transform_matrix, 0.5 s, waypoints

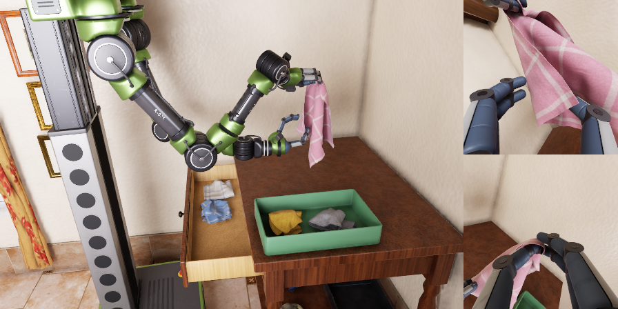R 716 -84 1238, 94 27 -19, 33 -75 57, 0, tips 0 -6 146, 12 2 147, -12 4 147. L 683 -35 1059, 84 24 49, 53 -59 -62, 43, tips 0 30 145, 12 -31 146, -12 -31 146. Base. Camera 256 -1214 1542, 12 89 -43, 99 -16 -5
right matrix: -0.008 0.330 0.944 0.716 0.600 -0.754 0.268 -0.084 0.800 0.568 -0.192 1.238; gripper: 0.000; thumb: 0.000 -0.006 0.146; index: 0.012 0.002 0.147; middle: -0.012 0.004 0.147
left matrix: -0.134 0.526 0.840 0.683 -0.773 -0.586 0.244 -0.035 0.620 -0.616 0.485 1.059; gripper: 0.043; thumb: 0.000 0.030 0.145; index: 0.012 -0.031 0.146; middle: -0.012 -0.031 0.146
base: 0.000 0.000 0.000

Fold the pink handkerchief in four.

right matrix: -0.008 0.330 0.944 0.716 0.600 -0.754 0.269 -0.084 0.800 0.568 -0.192 1.238; thumb: 0.000 0.011 0.137; index: 0.012 -0.011 0.141; middle: -0.012 -0.009 0.140
left matrix: -0.134 0.525 0.840 0.684 -0.773 -0.586 0.243 -0.040 0.620 -0.617 0.485 1.053; gripper: 0.024; thumb: 0.000 0.016 0.143; index: 0.012 -0.020 0.146; middle: -0.012 -0.020 0.145
